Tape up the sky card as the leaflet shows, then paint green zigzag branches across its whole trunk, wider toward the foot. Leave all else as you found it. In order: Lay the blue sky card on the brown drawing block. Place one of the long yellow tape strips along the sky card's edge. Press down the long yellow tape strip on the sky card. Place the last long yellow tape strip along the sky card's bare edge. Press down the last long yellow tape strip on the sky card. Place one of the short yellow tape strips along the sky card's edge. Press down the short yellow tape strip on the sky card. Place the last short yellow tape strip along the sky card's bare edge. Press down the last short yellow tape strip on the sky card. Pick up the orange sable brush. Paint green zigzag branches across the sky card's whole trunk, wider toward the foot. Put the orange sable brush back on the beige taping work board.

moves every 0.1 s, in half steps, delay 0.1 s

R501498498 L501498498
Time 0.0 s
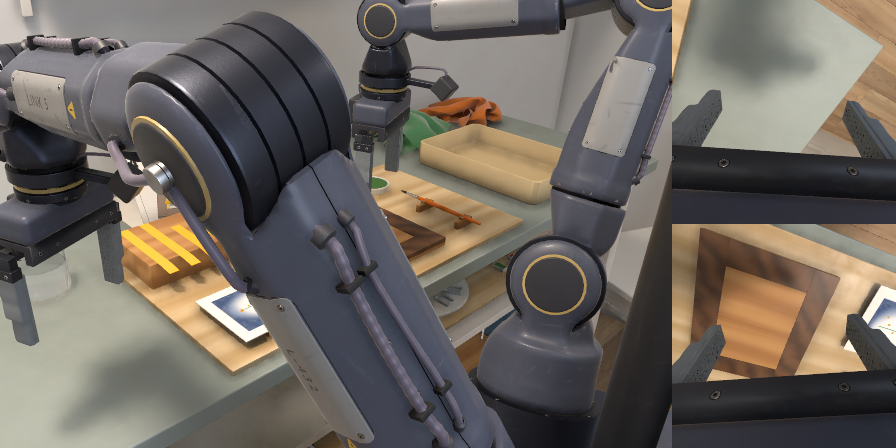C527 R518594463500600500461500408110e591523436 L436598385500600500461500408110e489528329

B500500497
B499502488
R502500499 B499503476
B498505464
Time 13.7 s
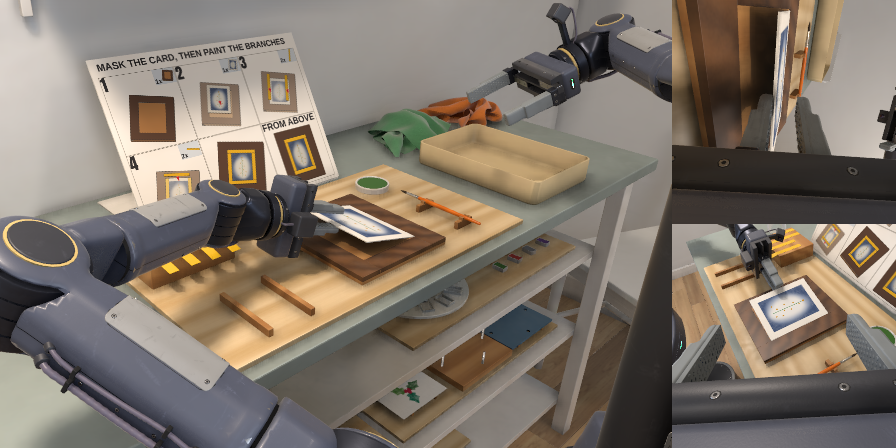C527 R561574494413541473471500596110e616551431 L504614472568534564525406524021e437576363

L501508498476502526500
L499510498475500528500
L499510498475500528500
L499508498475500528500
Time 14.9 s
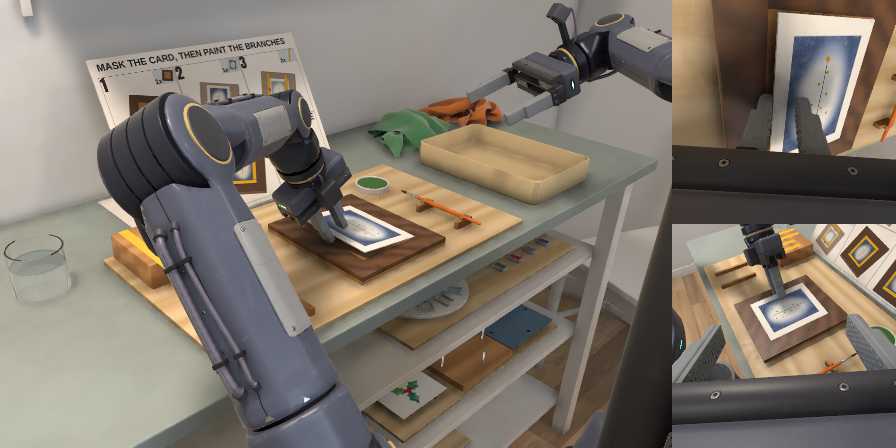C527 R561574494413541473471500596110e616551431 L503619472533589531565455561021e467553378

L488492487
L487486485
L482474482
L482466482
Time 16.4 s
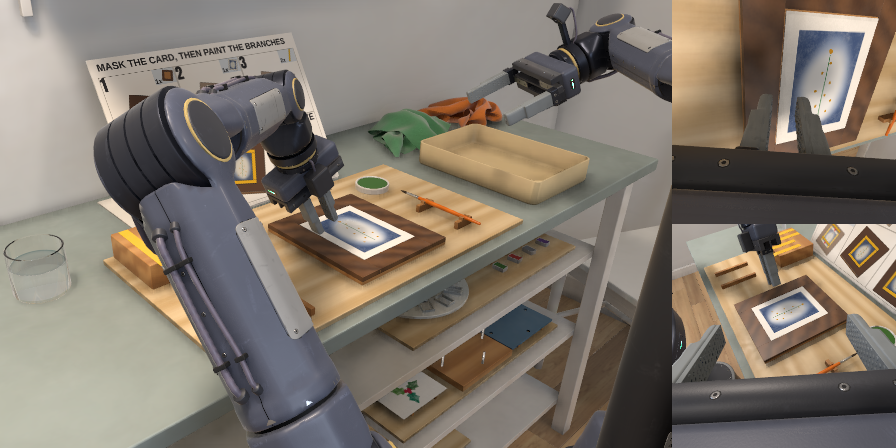C527 R561574494413541473471500596110e616551431 L499614468531591529566458562021e467551374

L491498492502488499510
L484494486504474499500
L468490476508454500500
L460486468511440501500
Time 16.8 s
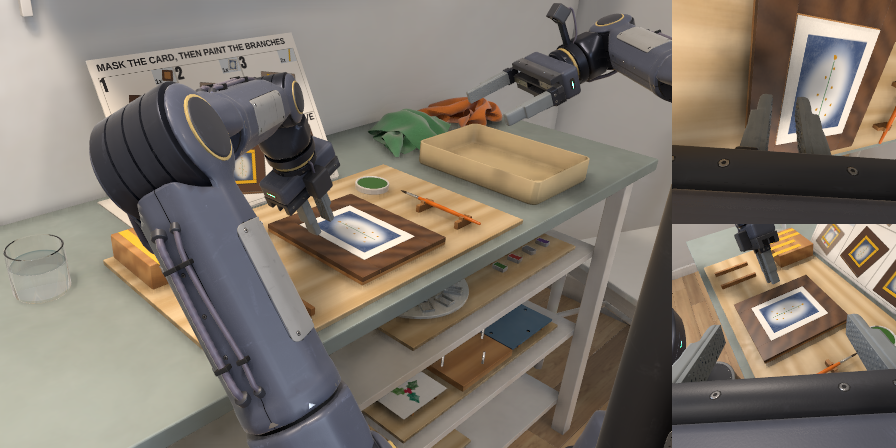C527 R561574494413541473471500596110e616551431 L497613466528590534558456568022e467549371

L454484461511432501500
L452484462510430499500
L450484462510430499500
L449484460512428499500
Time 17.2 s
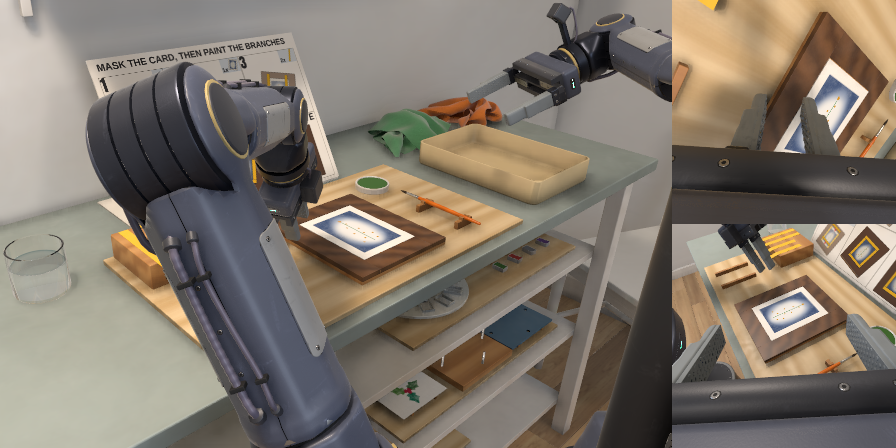C527 R561574494413541473471500596110e616551431 L488611459507587549521450584031e472541356

L451484458513428501500
L450484456510430499500
L449484454510428499500
L448488455513430501500
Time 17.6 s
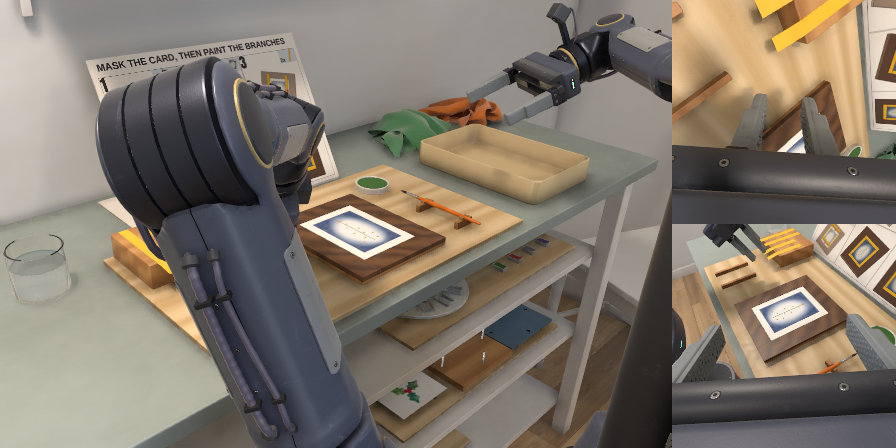C527 R561574494413541473471500596110e616551431 L478607451482583553479444580031e478538345

L441498454521434507500
L431512453529440513500
L429528462533462520500
L434540473534482526500
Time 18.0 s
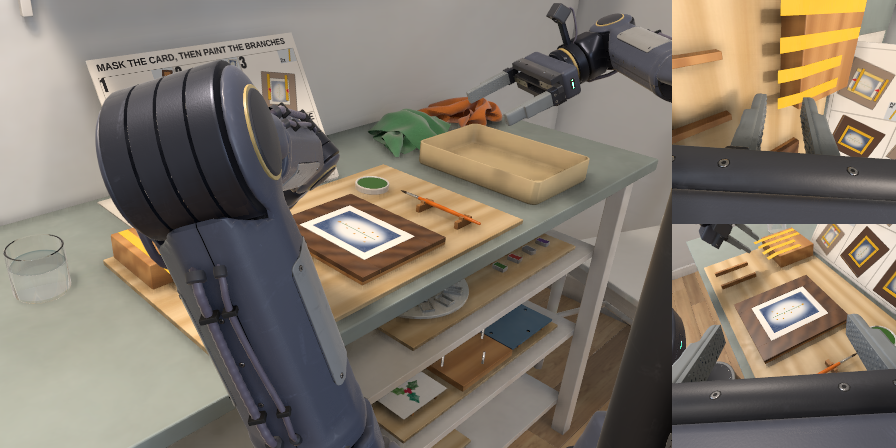C527 R561574494413541473471500596110e616551431 L467607443457574551454433558031e480537340

L454536484528496525500
L470528490520500519500
L486512494511500509500
hold
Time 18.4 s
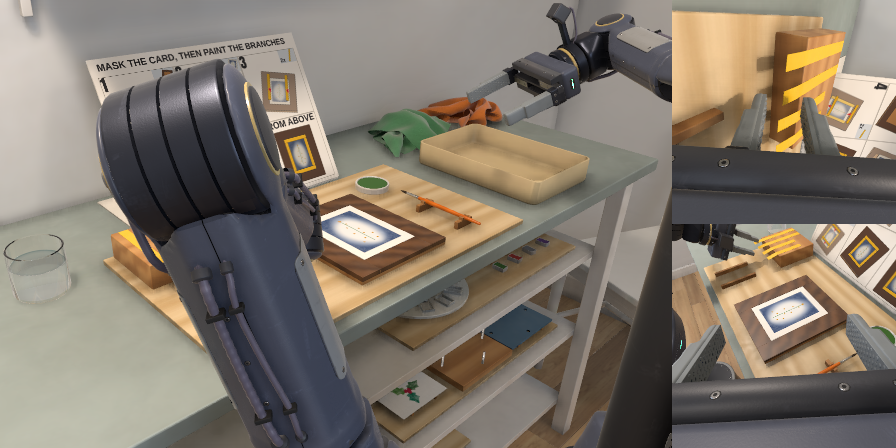C527 R561574494413541473471500596110e616551431 L456615439442554561463416539031e480537340

hold
L500498500501500502500
hold
L499500498
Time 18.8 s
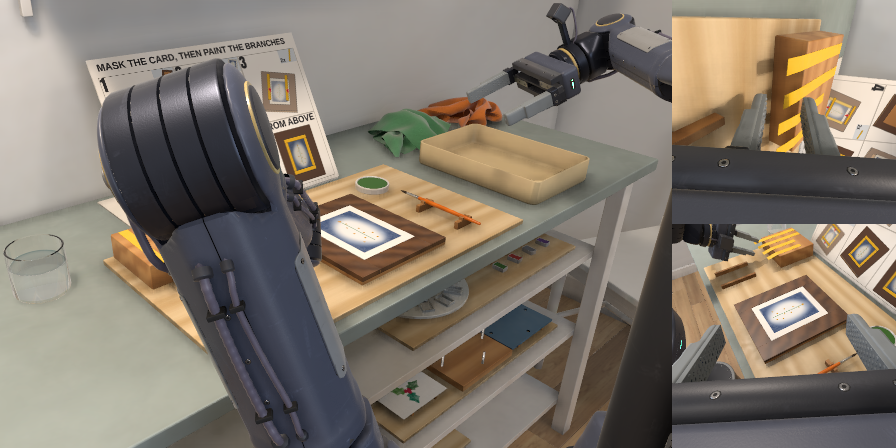C527 R561574494413541473471500596110e616551431 L456615439442553561464415538031e480537341

hold
L499500498
L493500506
L486500516499502498500
L483500520
